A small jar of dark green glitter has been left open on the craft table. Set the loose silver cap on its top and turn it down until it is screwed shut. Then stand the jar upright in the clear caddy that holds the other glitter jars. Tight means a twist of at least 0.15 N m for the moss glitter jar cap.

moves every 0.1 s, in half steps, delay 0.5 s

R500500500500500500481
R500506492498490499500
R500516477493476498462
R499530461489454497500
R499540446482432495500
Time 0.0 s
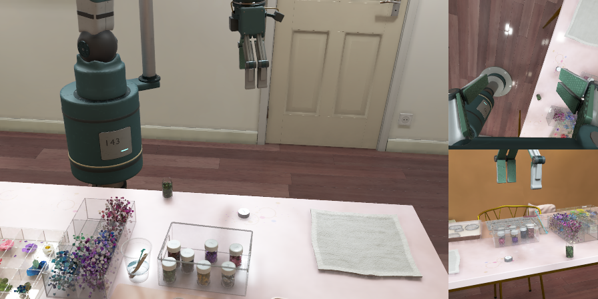C528 R524608574506600500516498401164e399464653

R499546436476422496460
R498550432470420498473
R499552430469420500474
R498552428469422502500
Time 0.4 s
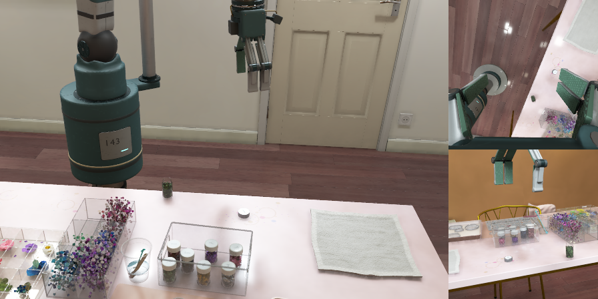C528 R523612569508600497535494407154e401464652

R499552430468424505474
R497550430469424509500
R499552430473424514500
R498554428476424517481
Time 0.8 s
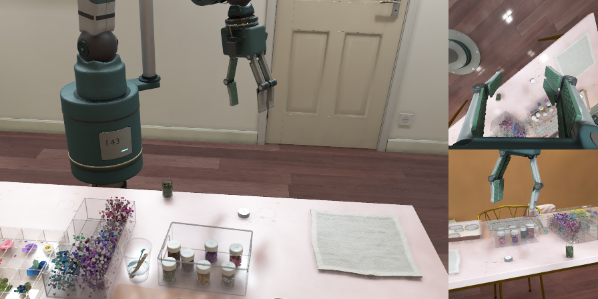C528 R523623554516598485582478447095e406465647

R498556434481424520500
R499558436484424525500
R500564440489424528500
R498566449495424528500
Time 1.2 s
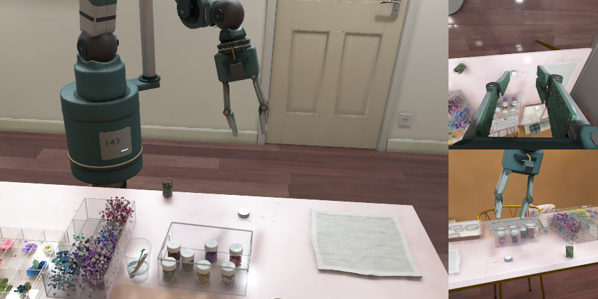C528 R523635538523595477597479508069e414467637

R498570457500422529500
R499570467504420530500
R499568475508424527500
R497560482510442522500
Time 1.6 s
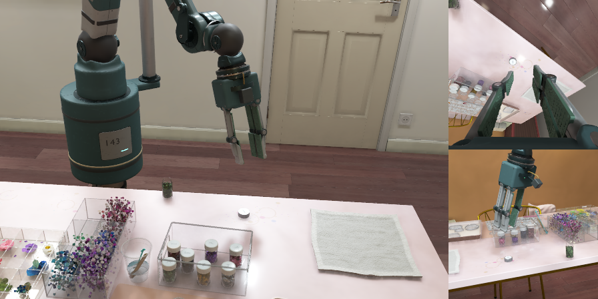C528 R523648524520596479577498564050e427473622

R499550490512462520500
R501536496510482514500
R499522498508496508500
R498510499
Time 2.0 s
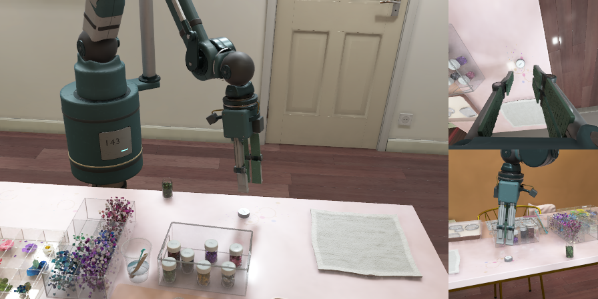C528 R522664516510599491526506596050e440483605

R501506498
hold
R500500500
hold
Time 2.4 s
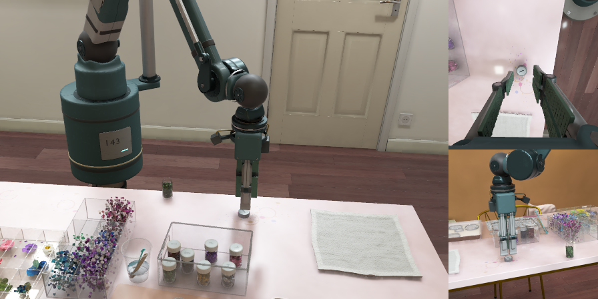C528 R522673515500600500508500600050e448490596

hold
R499490490
R495482474500502500500
R490486455
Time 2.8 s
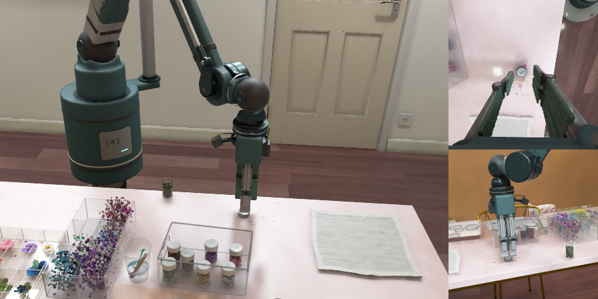C528 R522673515500600500508500600050e448490596

R485494440500502500500
R487502437
R489506447498502501500
R493512467
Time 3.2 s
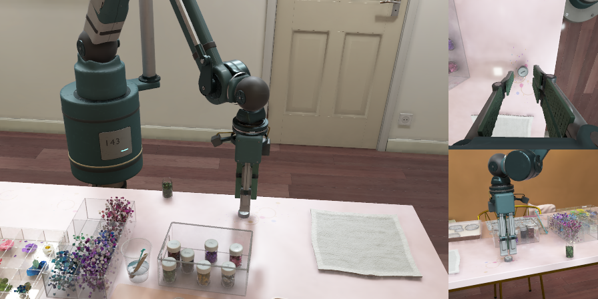C528 R521671511500600500509500600050e447490595

R495514483
R500512494
R499504498
hold
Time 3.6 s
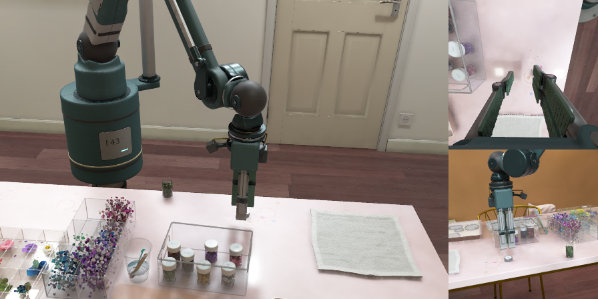C528 R519671499500600501510499600050e446493589

hold
hold
R502500514
R506500529
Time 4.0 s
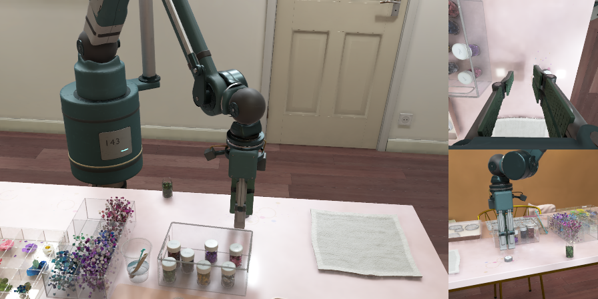C528 R518673497500600500510500599050e447495587

R510500545
R511502553
R510504551
R510506543
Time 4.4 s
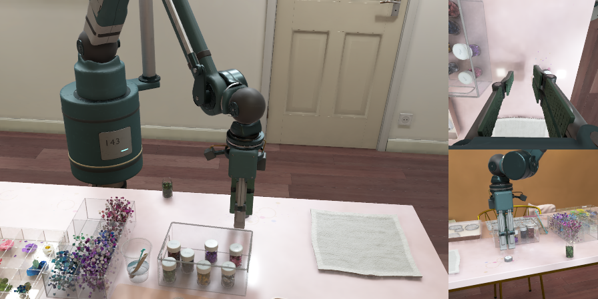C528 R518673498500600500510500599050e447494588

R506508529
R503510520
R503508510
hold
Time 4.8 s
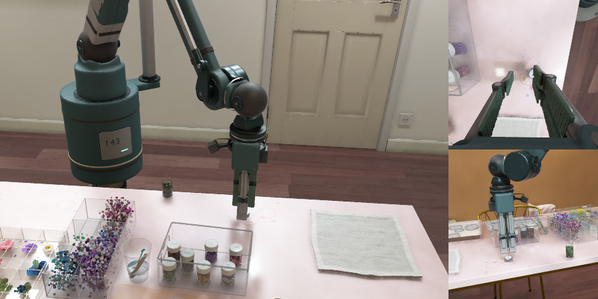C528 R521674510500600499510501599050e448492593

hold
R500502500
R500506500
R500508500
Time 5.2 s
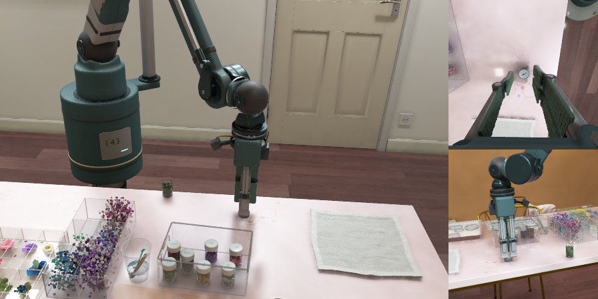C528 R522676513500600499510501599050e449492594

R500510500
R500510500
R500510500
R500510500
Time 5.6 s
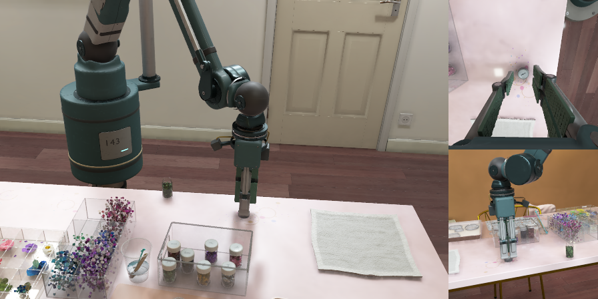C528 R522677513500600500510500599050e449492594

R500510500
R500510500
R500510500
R500512500
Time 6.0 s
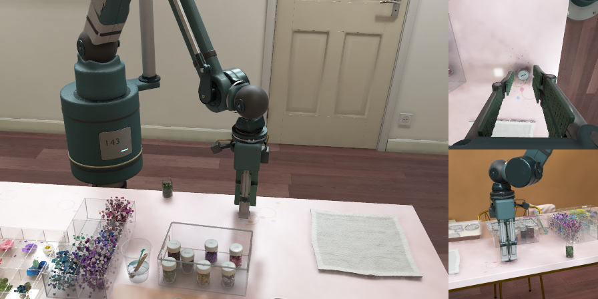C528 R522679513500600500510500599050e450493593

R500510500
R500500500
hold
hold
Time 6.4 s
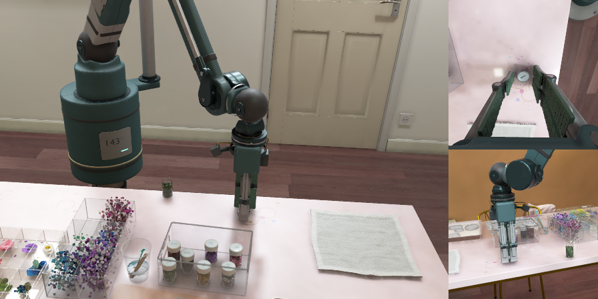C528 R522681513500600500510500599050e451494592

hold
hold
hold
hold
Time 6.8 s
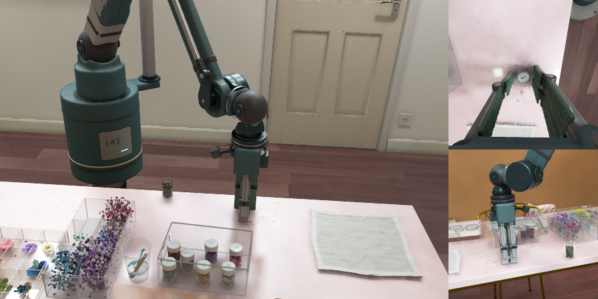C528 R522681513500600500510500599050e452494591

R500496500
R500490500500500500490
hold
hold
R500500500
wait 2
R500500500500500500460
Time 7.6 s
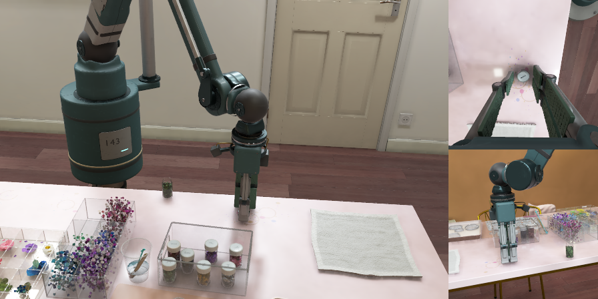C528 R522680514500600500510500599050e451494592

hold
hold
hold
hold
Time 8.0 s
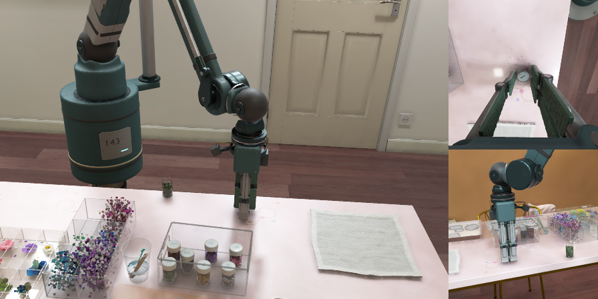C528 R522680514500600500510500599040e451494592

hold
R494482502498500499500
R485460506495498497500
R471440516488486493500
R460430521480470489500
R444434530472450489500
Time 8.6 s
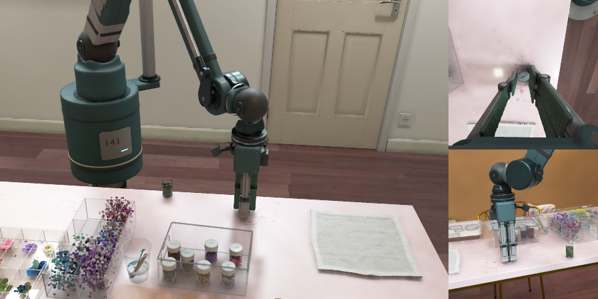C528 R521680514500600500510500599030e451494592

R429448536467434493500
R417464544466426499500
R408482549471424506500
R404496550477422515500
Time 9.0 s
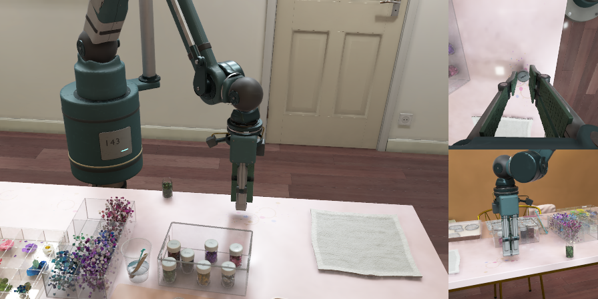C528 R516668516505600492499508600030e440484603

R402500552484422525500
R406502551488422532500
R412506548492420538500
R422510540494424539500
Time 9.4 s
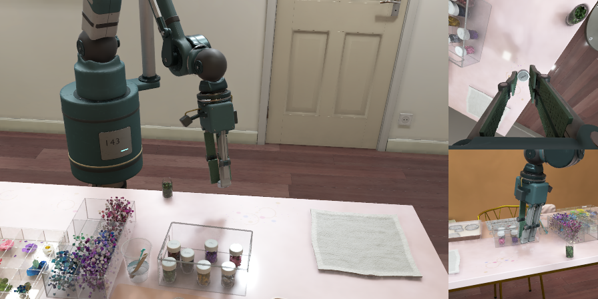C528 R498660526517595474448531580030e422472621

R434512533498432538500
R451512526500448531500
R469510515502474520500
R484508509503492512500
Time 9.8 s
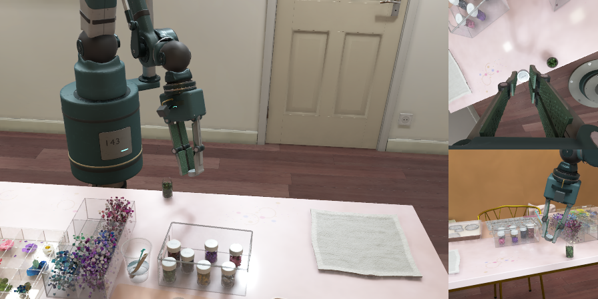C528 R480660536516595473411526537030e412468631

R495506504
R498502501
R500500500501500502500
hold
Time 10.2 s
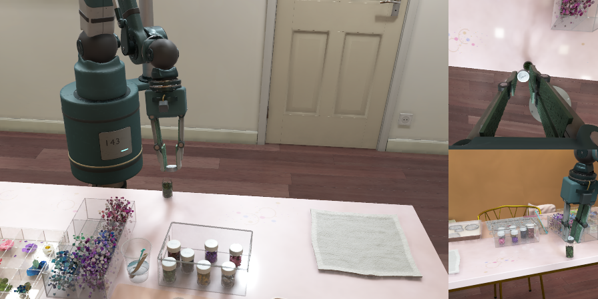C528 R466662543506597475400504492030e410467633

hold
hold
R501504489
R501508481
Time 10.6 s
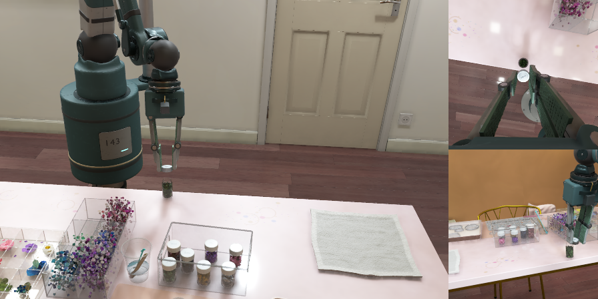C528 R465663543502597476400500490030e411468632

R503508474
R503506474
R504506476
R503504481
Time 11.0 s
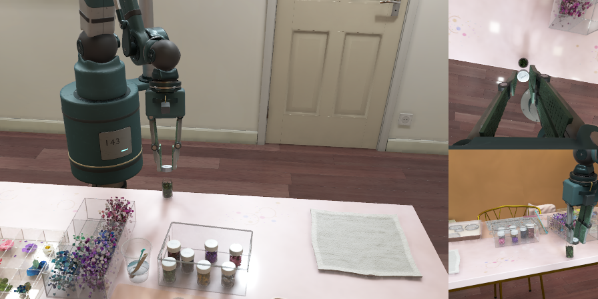C528 R465663543502597476400500490030e411468631

R502502485
R500500492
R501502496
R501504498
